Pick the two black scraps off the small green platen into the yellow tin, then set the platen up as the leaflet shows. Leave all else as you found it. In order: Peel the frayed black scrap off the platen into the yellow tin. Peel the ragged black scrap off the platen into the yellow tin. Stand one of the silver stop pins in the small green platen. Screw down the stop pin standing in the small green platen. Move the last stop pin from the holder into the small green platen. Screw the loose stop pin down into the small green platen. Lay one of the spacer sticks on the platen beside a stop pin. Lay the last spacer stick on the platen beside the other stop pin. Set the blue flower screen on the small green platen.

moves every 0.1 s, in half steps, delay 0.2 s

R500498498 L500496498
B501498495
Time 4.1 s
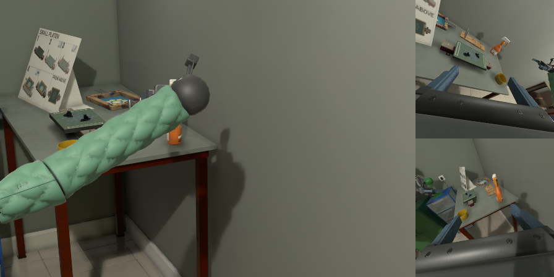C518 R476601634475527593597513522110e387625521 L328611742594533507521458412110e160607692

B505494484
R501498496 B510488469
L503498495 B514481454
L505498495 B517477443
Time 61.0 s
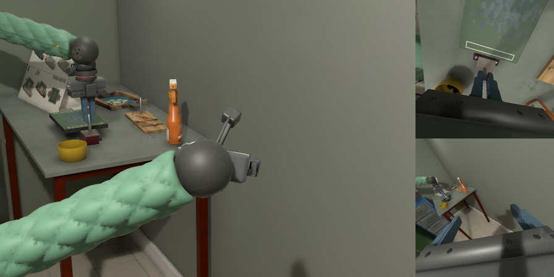C518 R507601525516527595597513480110e379625460 L407643726500600500595500530009e289555756

L497496496500608498500
L497496496502610498500
L497496496500610498500
L497496496500606498500
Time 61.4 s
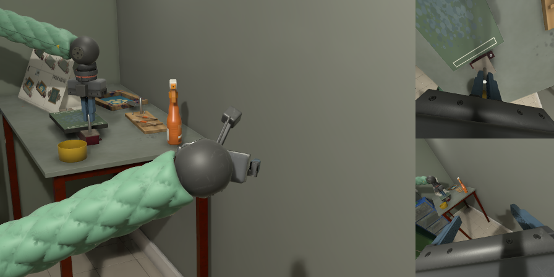C518 R507601525516527595597513480110e379625460 L408643726500600500587500450009e290552757

L495496497502606498500
L496496499500606498500
L496496499500608498500
L496496499500606498500
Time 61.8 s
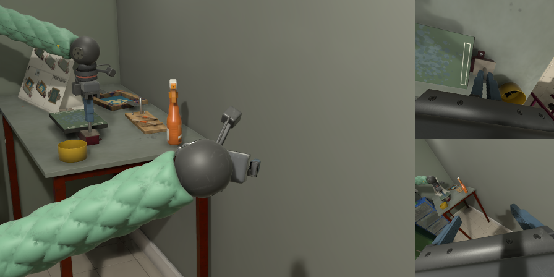C518 R507601524516527595597513480110e379625460 L408643726500600500523500403009e291550758

L496496499500608498500
L496496499499606496500
L496496501499606496500
L496496501500610498500
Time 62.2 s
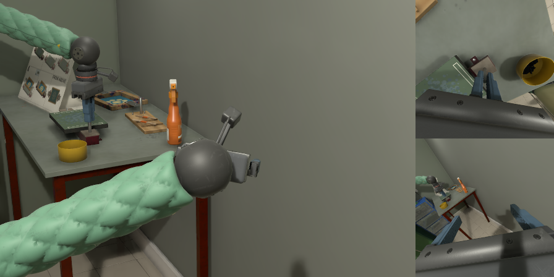C518 R507601524516527595597513480110e379625460 L408643726499600500446500416009e292549758

L496496501500606498500
L496496501500606498500
L498496500500606498500
L498496500500606498500
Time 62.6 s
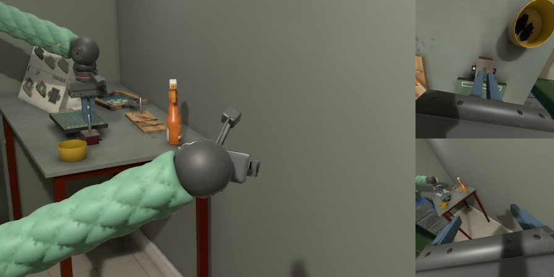C518 R507601524516527595597513480110e379625460 L407643725500600500402500483009e292547759

L498496500500608498500
L498496500500606498500
L498496500500606498500
L498496500500606498500
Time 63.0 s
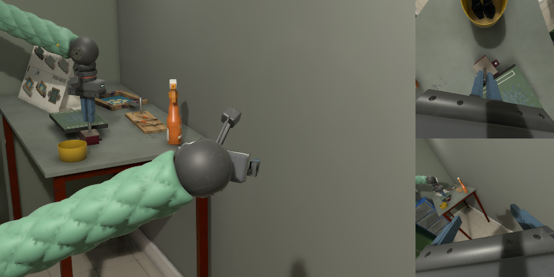C518 R507601525516527595597513480110e379625460 L407643725500600500420500560009e293546759

L497496496500464500500
L497496496
hold
hold
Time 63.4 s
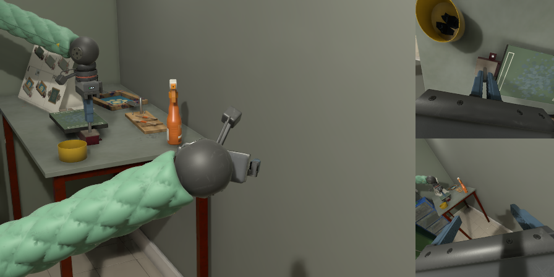C518 R507601525516527595597513480110e379625460 L407643726501600500440500580009e293545759

hold
L497496496500526500500
L497496496500550500500
L497496496500558500500
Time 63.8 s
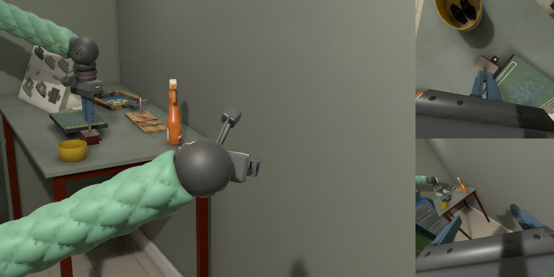C518 R507601525516527595597513480110e379625460 L407643726501600500431500572009e293545759

L497496496500558500500
L497496496500536500500
hold
hold
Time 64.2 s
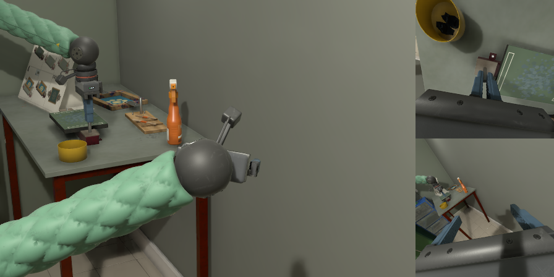C518 R507601525516527595597513480110e379625460 L407643726500600500464500593009e293545759

L497496496500504500515
hold
hold
hold
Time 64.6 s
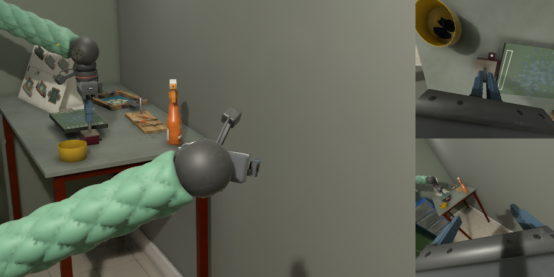C518 R507601525516527595597513480110e379625460 L407643726500600500466500594009e293545759

L500494498
L500482500
L500466500
L501444506500494500500
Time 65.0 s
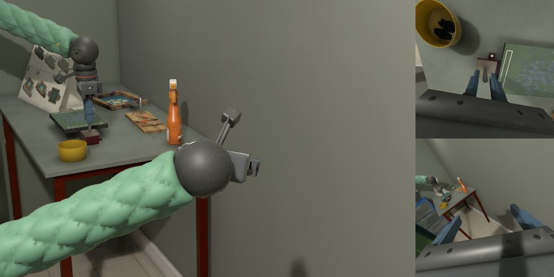C518 R507601525516527595597513480110e379625460 L407642725500600500467500594024e293544759

L505434515500482502500
L515446534499452504500
L521470549495426507500
L524490552493414507500
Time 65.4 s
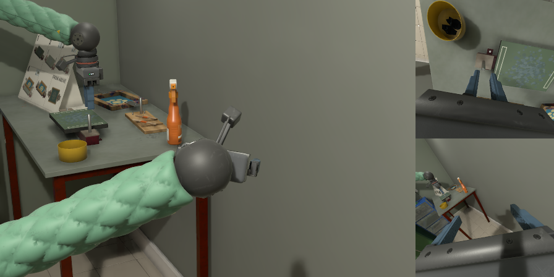C518 R507601524516527595597513480110e379625460 L409631730499600500451500587024e292540760

L524500550493410505500
L523502545493412503500
L523500545493410503500
L520502541492412501500
